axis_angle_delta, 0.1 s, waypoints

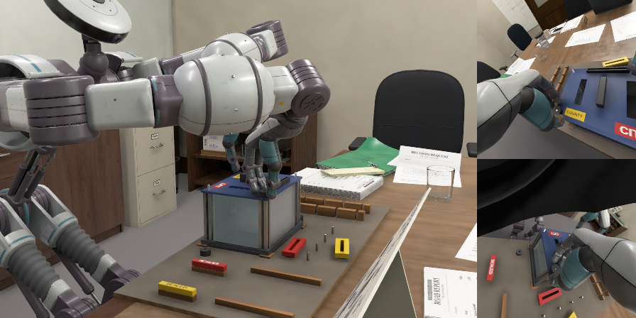R 727 -114 914, 1 2 -100, -81 58 0, 27, tips 21 34 153, 34 82 154, 9 81 154. L 588 76 913, 0 -2 -100, -74 -68 1, 27, tips 22 -34 153, 34 -82 155, 8 -82 155. Base. Camera 1177 -1154 1223, -43 88 -21, 90 44 -1

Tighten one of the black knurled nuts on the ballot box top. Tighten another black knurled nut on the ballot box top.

right position: 0.0 0.0 0.1; rotation: -0.16 0.06 0.99 4.8; gripper: 2.8; thumb: 0.1 0.0 0.0; index: 0.0 -0.1 0.0; middle: 0.0 0.1 0.0
left position: -0.1 0.1 0.1; rotation: 0.21 0.04 0.98 5.2; gripper: 2.8; thumb: 0.0 0.0 0.0; index: 0.0 -0.1 0.0; middle: 0.0 0.1 0.0
base: 0.0 0.0 0.0
